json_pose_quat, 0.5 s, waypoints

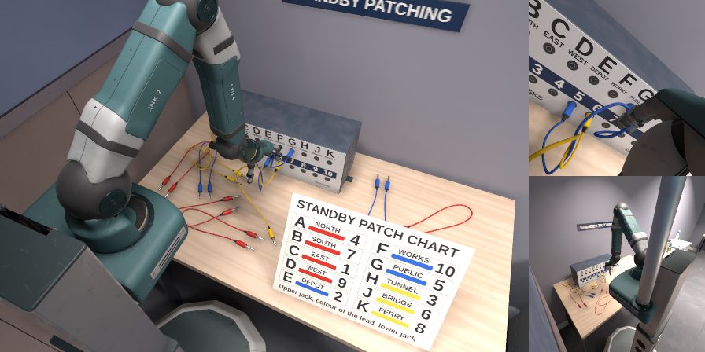R 482 -102 168, 4 -1 -100, 96 -27 4, 96, tips 15 -12 123, 21 101 126, 4 106 125. Base. Camera -154 -431 963, 58 30 -76, 41 -91 -5
{"arm": {"position": [0.482, -0.102, 0.168], "rotation": [0.015, 0.797, 0.604, 0.012], "gripper": 0.096, "thumb": [0.015, -0.012, 0.123], "index": [0.021, 0.101, 0.126], "middle": [0.004, 0.106, 0.125]}, "base": [0.000, 0.000, 0.000]}

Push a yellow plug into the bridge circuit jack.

{"arm": {"position": [0.480, -0.102, 0.196], "rotation": [0.015, 0.797, 0.604, 0.013], "thumb": [0.015, -0.013, 0.123], "index": [0.021, 0.106, 0.124], "middle": [0.004, 0.106, 0.126]}}
